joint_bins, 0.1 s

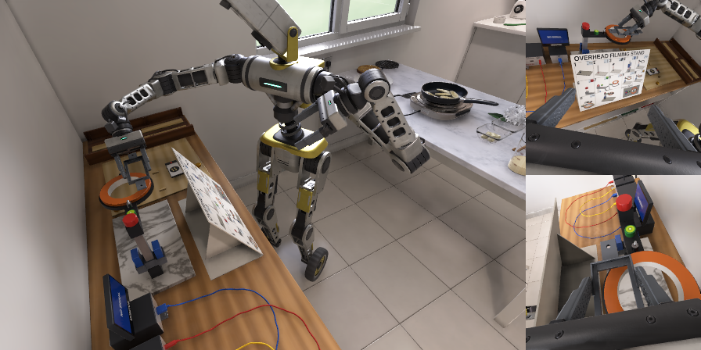R joints 79 51 -75 75 -65 60 -49, 588 -210 292, 32 66 -68, 90 -44 0, 65. L joints 23 62 25 131 -66 92 -2, 328 237 446, 40 -70 -59, -84 -54 8, 110. Torso joints 475. Base. Camera 910 570 849, -60 -48 -64, -59 80 -5

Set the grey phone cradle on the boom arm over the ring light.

128 128 128 128 128 128 128 133 128 128 128 128 128 128 128 255 128 128 128 128
